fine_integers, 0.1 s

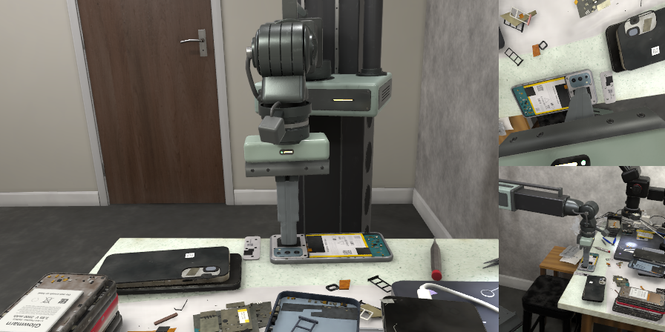R 749 194 26, 0 0 -100, 38 -93 0, 0. Camera 1273 392 303, -86 -42 -29, -42 91 -5
74895,19377,2561,-30788,-6077,-37,0

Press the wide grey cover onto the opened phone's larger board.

74892,19373,2612,-30786,-6076,-48,11
